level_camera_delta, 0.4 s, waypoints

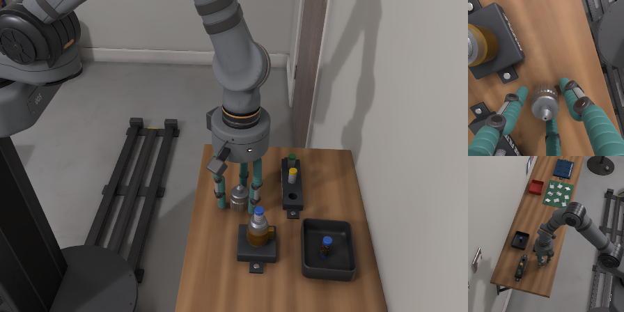R 12 614 571, 0 100 1, -96 0 -28, 54. Camera 637, 0 66 75, 100 0 0

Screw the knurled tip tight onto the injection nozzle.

R500500500500500500457
